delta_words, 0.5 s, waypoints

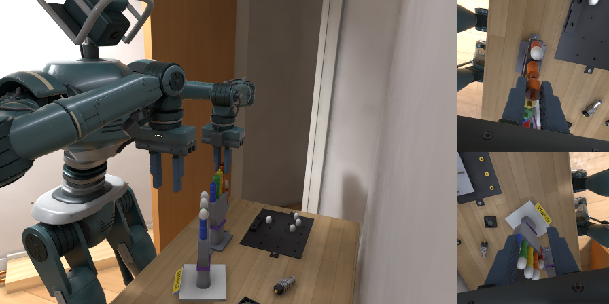R -116 295 663, 0 100 0, -93 0 38, 35. L -7 370 949, 0 100 0, 93 0 -38, 17. Base. Camera 596, 1 32 95, 100 -3 0

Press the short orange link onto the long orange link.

R right 0 L down 17 away 1 tipaway 0 close 17 B500500500
